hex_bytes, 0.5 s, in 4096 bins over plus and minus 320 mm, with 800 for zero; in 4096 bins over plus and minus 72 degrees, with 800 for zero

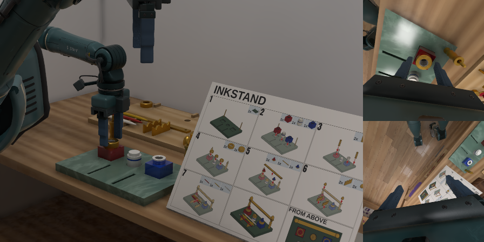R -60 211 1020, 0 100 0, -17 0 98, 110. L -165 539 1462, 0 100 0, 44 0 90, 56. Base. Camera 613, 1 32 95, 100 -3 0

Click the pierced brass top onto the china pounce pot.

8008008008008008000007799167788017FE5A28B6800800800
